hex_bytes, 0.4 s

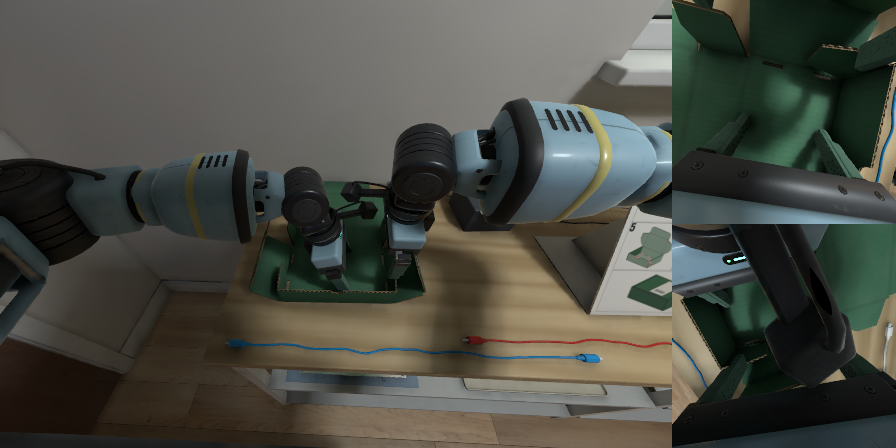R 107 368 282, 2 98 18, 4 -18 98, 107. L 21 436 274, 34 94 -1, -3 0 -100, 90. Base. Camera 453, 0 74 67, 100 0 0

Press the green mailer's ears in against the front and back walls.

7FF7F980380080080005591484852A80E7FB7D7244800800800
